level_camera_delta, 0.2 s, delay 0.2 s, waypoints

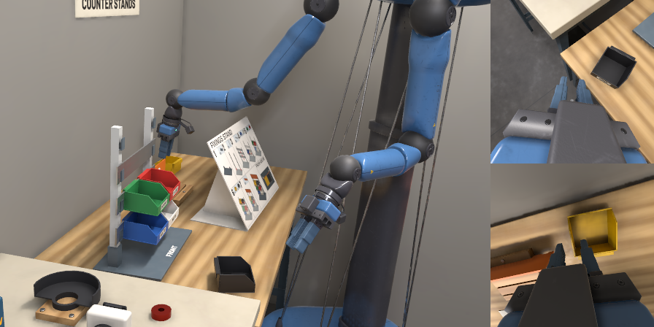R -266 609 1955, -17 98 5, 28 0 96, 32. L 165 556 1135, -51 73 -45, -52 15 84, 21. Base. Camera 695, 2 30 95, 100 -8 0

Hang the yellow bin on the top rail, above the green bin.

R496547500500500500490 L500500500 B500500500
